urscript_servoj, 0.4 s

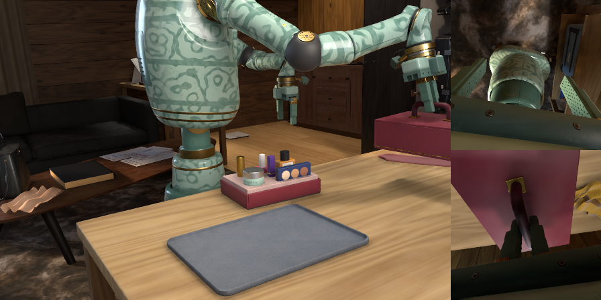R joints 37 53 -15 80 81 -121 -70, 487 -553 215, 10 -25 -96, 94 34 1, 13. L joints 58 18 -86 105 90 -112 121, 347 23 114, 0 0 -100, 0 -100 0, 110. Torso joints 371. Base. Camera -275 -1447 394, 24 94 -24, 96 -26 -5
servoj([0.6459, 0.9195, -0.2696, 1.4047, 1.4161, -2.1050, -1.2200]) # right
rq_move(224) # right
servoj([1.0094, 0.3076, -1.4933, 1.8241, 1.5702, -1.9504, 2.1185]) # left
rq_move(0) # left
set_torso([0.371])
set_base([0.000, 0.000, 0.0000])

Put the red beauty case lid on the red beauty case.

servoj([0.4954, 0.9995, -0.2337, 1.6924, 1.5342, -2.1039, -1.3213]) # right
rq_move(255) # right
servoj([1.0090, 0.3085, -1.4935, 1.8258, 1.5694, -1.9504, 2.1191]) # left
